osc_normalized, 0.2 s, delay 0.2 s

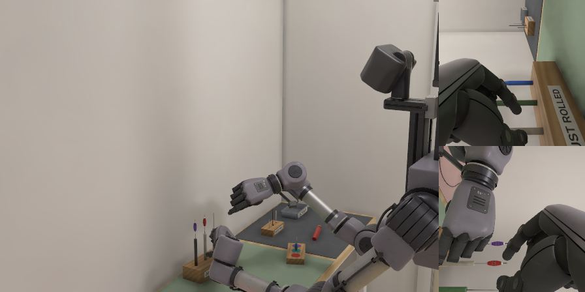R 673 -9 214, 78 15 -60, 1 97 25, 9, tips 15 29 124, 22 64 125, 5 43 74, -11 40 66, -27 38 59. L 716 49 87, 82 -16 -55, 1 96 -27, 10, tips 15 -29 125, 22 -64 126, 5 -44 74, -11 -40 66, -27 -38 59. Base. Camera -329 1512 882, 55 -80 -24, -82 -57 -2

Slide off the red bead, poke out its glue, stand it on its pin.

[0.111, 0.096, -0.058, 0.007, -0.008, -0.004, 0.80, 0.000, 0.000, 0.000, 0.000, 0.000, 0.000, 0.000, 0.000, 0.000, 0.000, 0.000, 0.000, 0.000, 0.000, 0.000, 0.000, 0.000, 0.000, 0.000, 0.000, 0.000, 0.80, 0.000, 0.000, 0.000, 0.000, 0.000, 0.000, 0.000, 0.000, 0.000, 0.000, 0.000, 0.000, 0.000, 0.000, 0.000, 0.000, 0.000, 0.000]
